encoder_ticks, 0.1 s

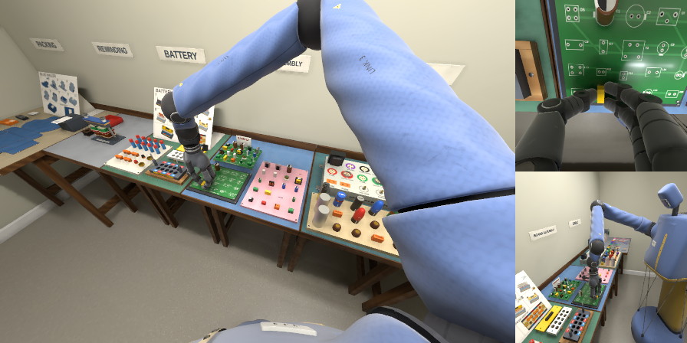R joints 114 0 -121 98 -57 21 -54, 693 164 861, -3 0 -100, -48 -88 1, 8, tips 0 -17 177, 15 14 178, -15 14 178. Torso joints 604. Base. Head -7 43. Camera 139 -12 1425, 72 -9 -69, -12 -99 0
3347,2051,675,3161,1402,2291,1428,8,0,-17,177,15,14,178,-15,14,178,604,0,0,2048,1967,2537

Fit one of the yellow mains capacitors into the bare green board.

3346,2051,674,3162,1403,2288,1428,0,0,-13,175,15,11,177,-15,11,177,604,0,0,2048,1968,2537
